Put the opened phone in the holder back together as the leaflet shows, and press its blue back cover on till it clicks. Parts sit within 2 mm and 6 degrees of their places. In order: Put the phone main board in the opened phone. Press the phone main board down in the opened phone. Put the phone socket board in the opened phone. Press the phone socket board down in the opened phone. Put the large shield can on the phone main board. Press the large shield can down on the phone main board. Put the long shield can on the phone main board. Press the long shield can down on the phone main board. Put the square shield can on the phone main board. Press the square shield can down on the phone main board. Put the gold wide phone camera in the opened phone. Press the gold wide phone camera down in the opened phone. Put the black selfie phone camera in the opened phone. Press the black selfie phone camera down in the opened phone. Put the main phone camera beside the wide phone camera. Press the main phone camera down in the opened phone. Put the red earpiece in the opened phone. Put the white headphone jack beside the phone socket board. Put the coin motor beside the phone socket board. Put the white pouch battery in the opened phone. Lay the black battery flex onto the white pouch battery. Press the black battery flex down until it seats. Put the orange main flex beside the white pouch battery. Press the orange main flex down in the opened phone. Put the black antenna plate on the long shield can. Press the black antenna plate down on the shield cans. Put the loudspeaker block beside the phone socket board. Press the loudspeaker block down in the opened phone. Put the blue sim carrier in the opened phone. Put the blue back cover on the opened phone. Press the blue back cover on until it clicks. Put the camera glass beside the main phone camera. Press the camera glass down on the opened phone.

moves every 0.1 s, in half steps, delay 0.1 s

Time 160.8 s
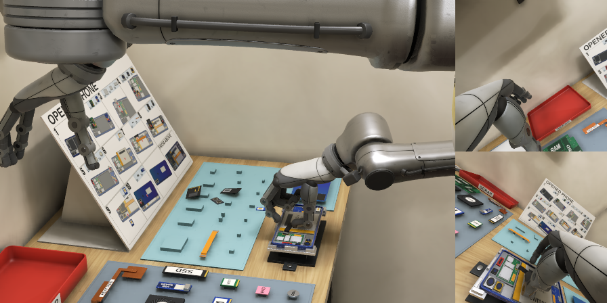C524 R528678564482598504407481532010t517533622i518569624m507547580r489544571e647625540 L440611495500600500597500477104t509510633i525388635m506387635r489387631e471537404

R496498498
hold
R498500499
hold
hold
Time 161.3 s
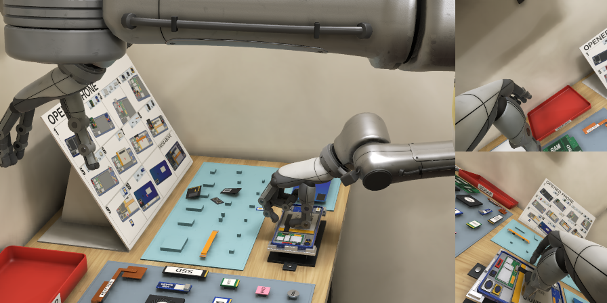C524 R528678564482598504407482532010t517533622i518569624m507547580r489544571e646625540 L440611495500600500597500477104t509510633i525388635m506387635r489387631e471537404

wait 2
R504498497
R505496496
R505494496
R504490493
R499488488
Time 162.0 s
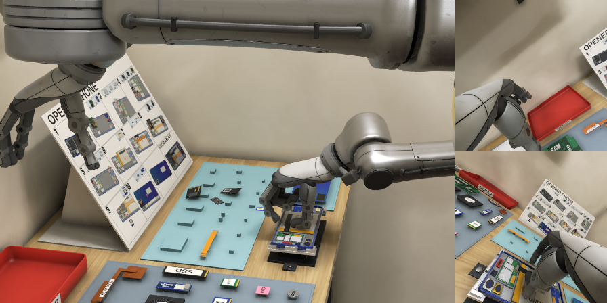C524 R528677563482598504407481532010t517533622i518569624m507547580r489544571e647625539 L440611495500600500597500477104t509510633i525388635m506387635r489387631e471537404

R489488483
R478490477
R478494477503500499500
R485496481
R495498488503500499500
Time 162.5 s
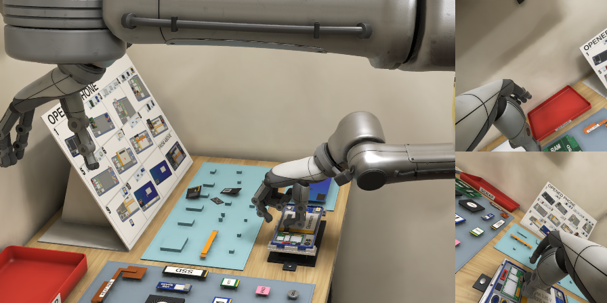C524 R524675559482598505407482532010t517533622i518569624m507547580r489544571e643628537 L440611495500600500597500477104t509510633i525388635m506387635r489387631e471537404

hold
hold
R501498498
hold
R501504498
R503510499
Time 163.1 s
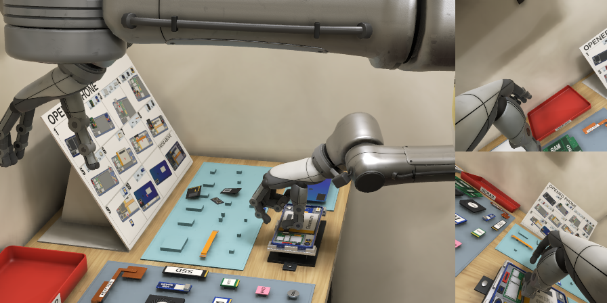C524 R524675559482598506407482532010t517533622i518569624m507547580r489544571e643628536 L440611495500600500597500477104t509510633i525388635m506387635r489387631e471537404

R504512497
R502510496
R501514498
R501520498
R501520498
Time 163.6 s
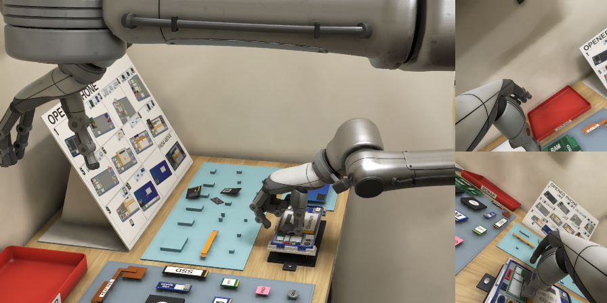C524 R524678558482598506407481532009t517533621i518569624m507547580r489544571e642629535 L441611495500600500597500477104t509510633i525388635m506387635r489387631e471536404

hold
hold
R498514499t499498503
R500508500t499498504
R500500500t499497504
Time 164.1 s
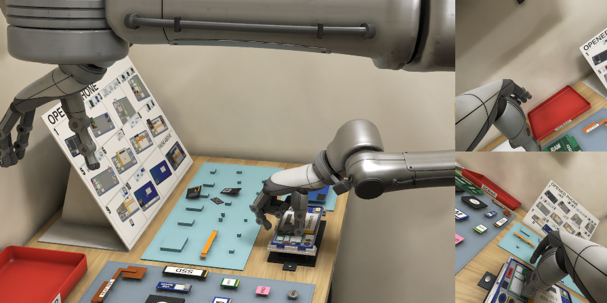C524 R524678558483598506407482532009t517534620i518569624m507547580r489544571e642629535 L440611495500600500597500477104t509510633i525388635m506387635r489387631e471537404

R500490500
R500478500
R503468499t500499501
R504466497t500501499
R502476496
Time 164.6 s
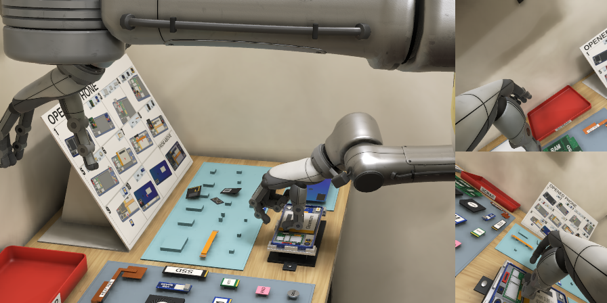C524 R524673559483598506407482532011t516531624i518569624m507547580r489544571e643628537 L440611495500600500597500477104t509510633i525388635m506387635r489387631e471537404

Rt500501498
hold
hold
R478490509499500497500t500502500i500498500
R451486522496500495500t500500501i500499500
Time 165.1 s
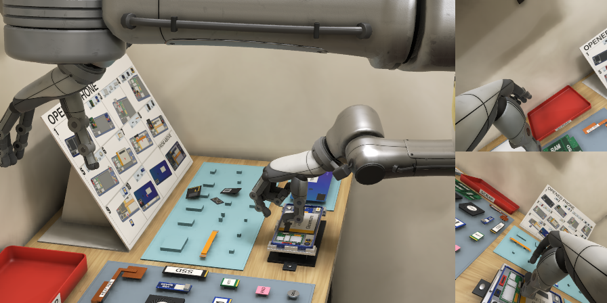C524 R522671559483598505407482532009t517533622i518569624m507547580r489544571e641628539 L440611495500600500597500477104t509510633i525388635m506387635r489387631e471537404

R421494536493498492500t501508498i501492497m500500499r500500499
R401506544492498489500t500501500i500499500m500500501r500500501
R400522546492500489500t500504499i500497499m500500501r500500501
R415536539492500489500t501513496i502489495m500500498r500500498
R444542525493500492500t500501500i500499500m500500499r500500499
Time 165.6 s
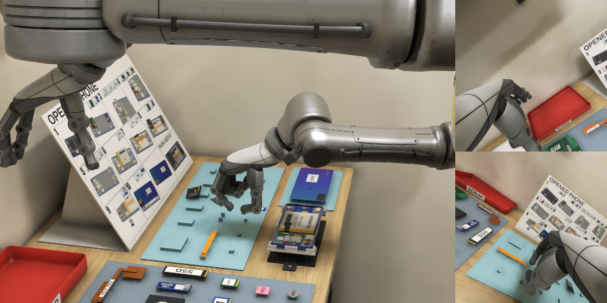C524 R501674569491600498406492532002t518537621i519564622m507547580r489544572e614630555 L440611495500600500597500477104t509510633i525388635m506387635r489387631e471536404

R472538510496500495500t499496501i499503502m500500501r500500501
R492524503
Rm500500501r500500501
Rt500499501
hold
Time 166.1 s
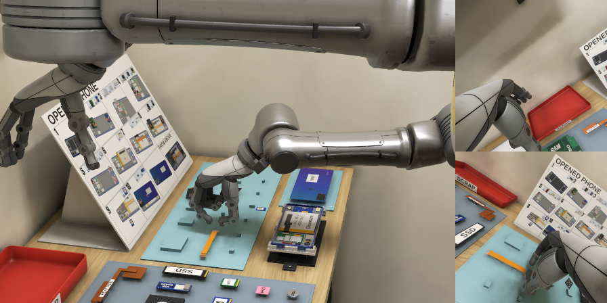C524 R495681572494600495405496532003t517536622i519564623m507547580r489544572e609631555 L440611495500600500597500477104t509510633i525388635m506387635r489387631e471536404

hold
hold
R502496496
hold
hold
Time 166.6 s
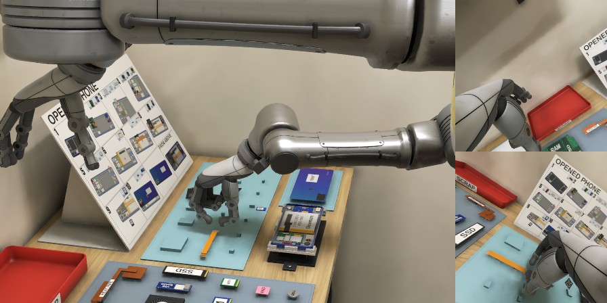C524 R495681572494600495405496532004t517536622i519565623m507547580r489544572e609631555 L440611495500600500597500477104t509510633i525388635m506387635r489387631e471536404

hold
R502506496
R502514496
R501514498
R501512498
R501508498
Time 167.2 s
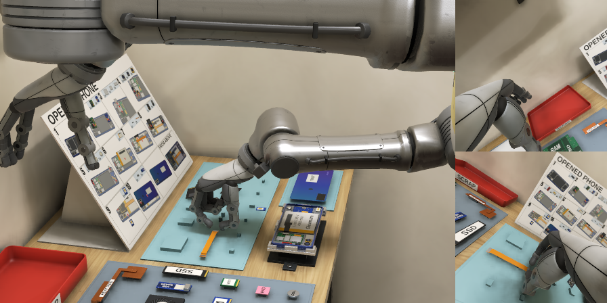C524 R495684572494600495405496532004t517536622i519565623m507547580r489544572e609631554 L440611495500600500597500477104t509510633i525388635m506387635r489387631e471536404

R501504498
hold
hold
Rt500502500i500499501
Rt501505500i501496501
Rt501505500i501495500
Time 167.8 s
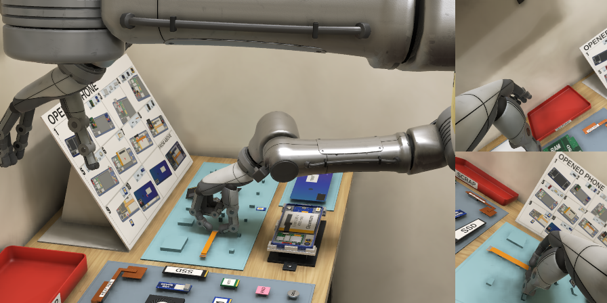C524 R495685572494600495405496532001t518538623i519564624m507547580r489544572e609631554 L440611495500600500597500477104t509510633i525388635m506387635r489387631e471536404

Rt501505500i501494500
Rt500501500i500499500
Rt500504498i500496497m500500498r500500498
Ri500496497m500500497r500500497
R503492499t501505499i501495498m500500496r500500497
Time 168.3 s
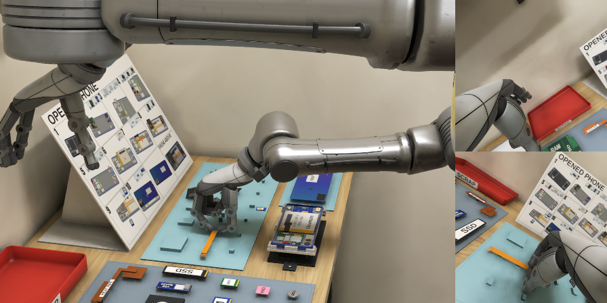C524 R495685572494600495405496532000t518540623i519561624m507547579r489544570e609631554 L440611495500600500597500477104t509510633i525388635m506387635r489387631e471536404

R503484499i501495498m500500497r500500497
R501476498t501505498m500500497r500500497
R502476496r500501498
R502482496
hold
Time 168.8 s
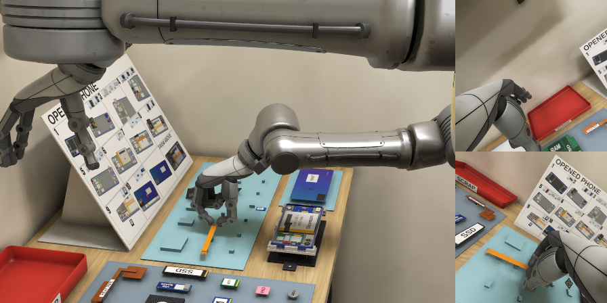C524 R495681572494600495405496532000t518540623i519561624m507547575r489544566e609631555 L440611495500600500597500477104t509510633i525388635m506387635r489387631e471536404

hold
hold
R518478500498500499500
R540460505e534480526
R574460513496500500500e569472528
R604468517495500502500e596466520
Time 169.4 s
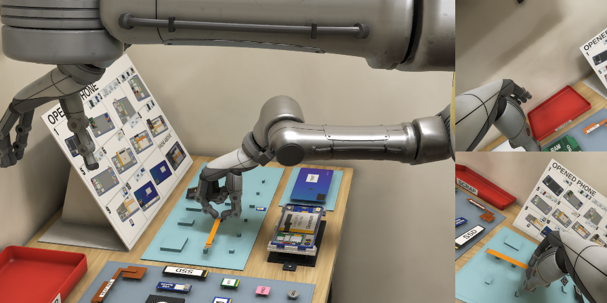C524 R503675573494600494405497532000t518540623i519561624m507547574r489545566e618627559 L440611495500600500597500477104t509510633i525388635m506387635r489387631e471536404

R618480520493502501500
R620490521493502501500
R613502520493500501500
R602510516496500500500
R577518512496502500500
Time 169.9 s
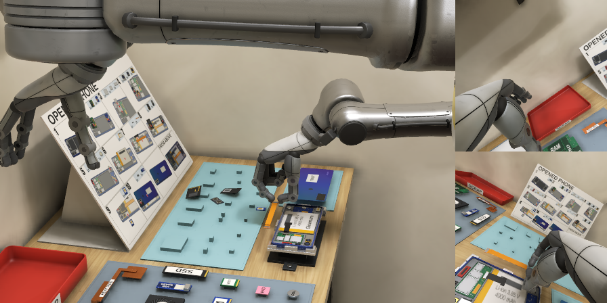C524 R533673578493599488406497533000t518540623i519561624m507547574r489545566e646615559 L440611495500600500597500477104t509510633i525388635m506387635r489387631e471537404

R550522508
R525518504
R509512500
hold
hold
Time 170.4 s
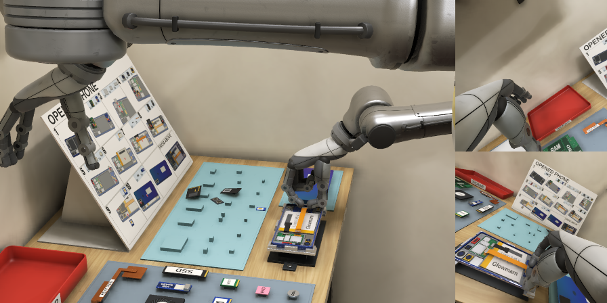C524 R539678580493599487406498534000t518540623i519561624m507547574r489545566e651613558 L440611495500600500597500477104t509510633i525388635m506387635r489387631e471537404

hold
R502500496499500502500
R502504496500500504500
R501504498500500504500
R501502498
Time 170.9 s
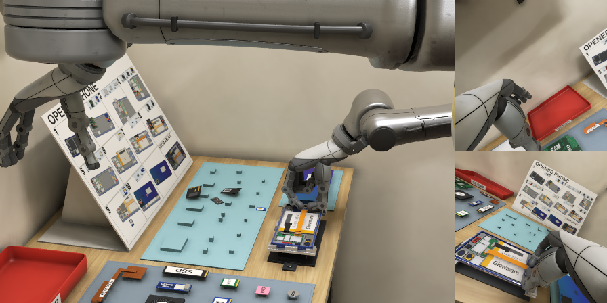C524 R539678579491599487406496534000t518540623i519561624m507547574r489545566e652613557 L440611495500600500597500477104t509510633i525388635m506387635r489387631e471537404

R503502499
Rt500503499i500496498m500500499r500500499
Rt500501500i500499500m500500499r500500499
Rt500499500i500501500m500500501r500500501
Rm500500501r500500501
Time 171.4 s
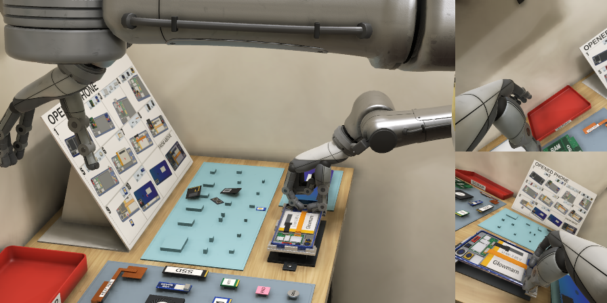C524 R539679580491599487406496534000t518541623i519561625m507547574r489545566e652613557 L440611495500600500597500477104t509510633i525388635m506387635r489387631e471537404

Rt500498500i500501500
Ri500502500
Rt499495500i499504500
Rt499495500i500503500
Rt499495501i500502500
